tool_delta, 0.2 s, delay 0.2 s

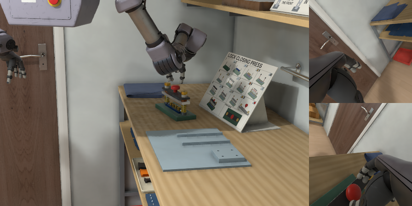R 103 426 1927, 0 100 0, -69 0 73, 49, tips 14 16 124, 23 80 126, 5 80 125, -12 42 61, -27 39 55. L -606 415 1861, 0 100 0, -21 0 -98, 96, tips 15 12 123, 26 -105 124, 5 -106 125, -16 -106 122, -40 -102 103. Base. Camera 589, 0 27 96, 100 -1 0

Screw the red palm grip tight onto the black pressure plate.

R557461449500500500530t500483500i502516500m500517500r500499505l500499504 L500501500t500500500 B500500500
